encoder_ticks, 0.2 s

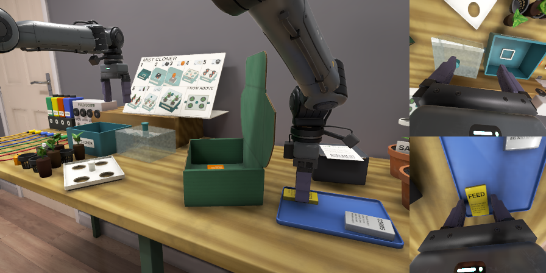R joints 6 16 1 58 -34 -61 -75, 409 -362 27, 0 0 -100, -98 -20 0, 59. L joints 0 1 6 99 5 -99 -11, 428 297 215, 0 0 -100, 0 100 0, 94. Torso joints 742. Base. Camera -164 -453 294, 82 52 -24, 53 -85 -2
2119,2230,2060,2710,1667,1358,1199,59,2045,2057,2114,3178,2104,920,1927,94,742,0,0,2048

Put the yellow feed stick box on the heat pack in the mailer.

2123,2231,2053,2698,1674,1367,1196,59,2045,2057,2114,3178,2104,920,1927,94,742,0,0,2048
